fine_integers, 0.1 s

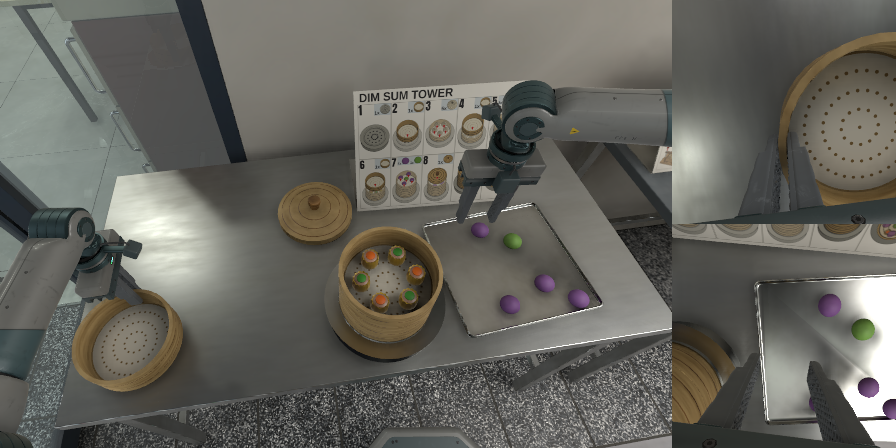R 577 -26 177, 0 0 -100, 2 -100 0, 53. L 464 701 45, 0 0 -100, -99 -16 0, 8. Base. Camera 122 256 802, 57 1 -82, 0 -100 -1
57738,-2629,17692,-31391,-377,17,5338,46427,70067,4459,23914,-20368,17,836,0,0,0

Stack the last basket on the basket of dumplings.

59268,-8108,13702,-31313,2361,30,5338,46442,70064,4438,23923,-20365,16,17,-8,18,1
